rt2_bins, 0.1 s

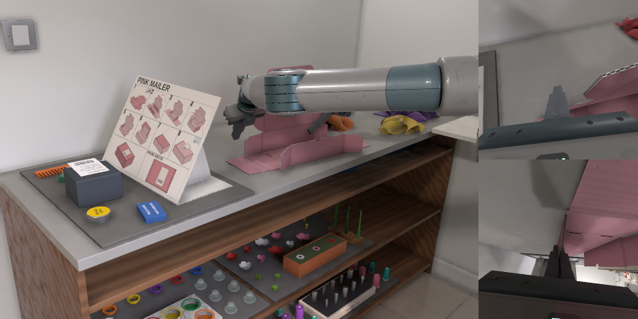R 737 -189 890, 22 81 -54, -95 30 5, 2. L 865 93 909, 54 -35 -76, -40 -91 13, 0. Base. Camera -78 1256 1381, 58 -73 -35, -78 -63 2

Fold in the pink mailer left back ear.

0 128 128 128 128 128 128 255 128 128 128 127 127 129 255 128 128 128
